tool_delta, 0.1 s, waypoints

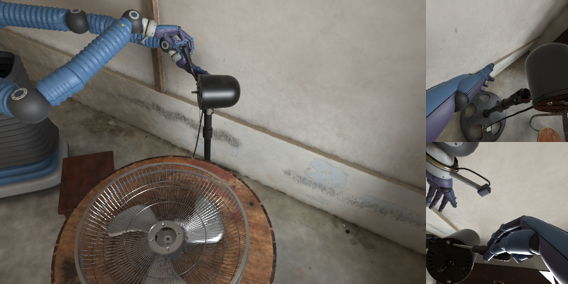R -82 649 1091, 63 63 -46, 73 -27 63, 16, tips 16 25 144, 24 53 143, 6 59 142, -9 35 58. L -55 853 1152, 15 49 -86, -80 -45 -40, 5, tips 62 -120 84, 26 -137 132, -5 -143 138, -21 -132 135. Camera 1616, 3 73 68, 100 -5 0

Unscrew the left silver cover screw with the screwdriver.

R493514510510509501486t500525498i498491496m500484492r500499500 L500500500500500500501t500499500i500499500m500500500r500499500
